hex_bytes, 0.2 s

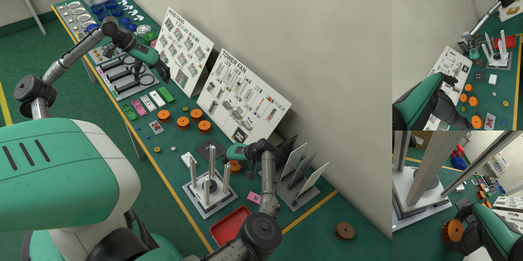R 119 953 562, 5 99 11, -89 -1 46, 48, tips 14 14 124, 24 77 125, 6 78 126, -10 40 61, -21 40 55. L -186 651 752, 0 100 0, -99 0 13, 96, tips 15 11 123, 23 -104 125, 6 -101 126, -9 -40 65, -21 -39 59. Base. Camera 985, -3 79 61, 100 4 0

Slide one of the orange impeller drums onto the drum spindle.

800800800800800800A6D800800800800800800800800800800800800800800800800800800800800800000800800800800800800800800800800800800800800800800800800
